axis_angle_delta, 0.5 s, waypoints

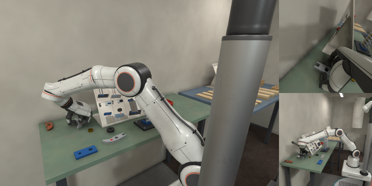R 721 227 0, 32 8 -94, 10 -99 -5, 13, tips 25 42 154, 25 91 155, 9 62 97, -14 57 86, -30 57 78. Base. Camera -155 380 451, 79 -53 -30, -55 -84 2

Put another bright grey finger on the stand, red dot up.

position: -2.9 1.7 10.3; rotation: 0.08 -0.02 1.00 6.2; gripper: 0.0; thumb: 0.2 1.6 -0.6; index: 0.3 -1.6 -0.8; middle: 0.0 0.0 -0.7; ring: -0.1 0.1 -0.5; little: -0.1 0.2 -0.5
base: 0.0 0.0 0.0
